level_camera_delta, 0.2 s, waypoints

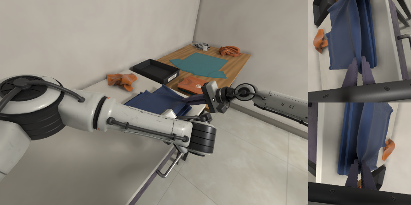R 158 414 477, -66 58 48, -44 -81 38, 9. L 22 411 316, -28 70 65, 57 67 -48, 12. Base. Head -14 41. Camera 1292, 0 66 75, 100 0 0

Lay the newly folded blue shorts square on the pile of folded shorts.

R500500500500500500523 L500500500500500500520 B500500500 E499500
